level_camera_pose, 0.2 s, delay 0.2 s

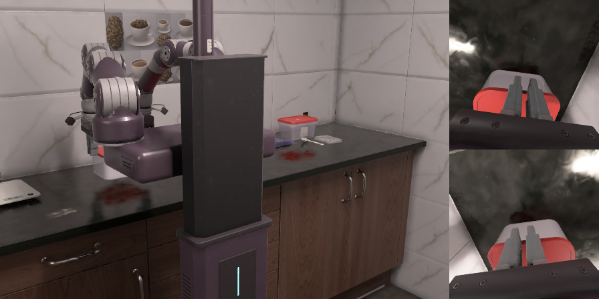R -326 461 1864, -6 100 6, 60 8 -80, 13. L -493 459 1740, -5 100 6, -59 -8 80, 13. Base. Camera 1411, 0 25 97, 100 0 0
R419615716494600506560508420013 L377615685495600506441492580013 B500500500

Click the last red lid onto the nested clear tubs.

R419615717495600507559509420013 L376614685494600507441490580013
